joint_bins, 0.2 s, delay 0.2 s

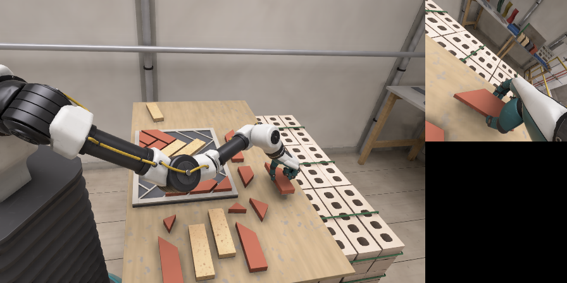R joints 30 45 56 16 -64 40, 465 -684 957, 0 0 -100, 53 -85 0, 43, tips 15 18 124, 23 76 125, 6 76 125, -10 40 61, -21 40 55. Torso joints 424. Base. Camera -354 -638 1616, 80 22 -57, 32 -95 8

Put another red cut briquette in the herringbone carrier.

124 118 152 126 112 126 76 128 128 128 128 128 128 128 128 128 128 129 127 128 129 126 128 128 128 128
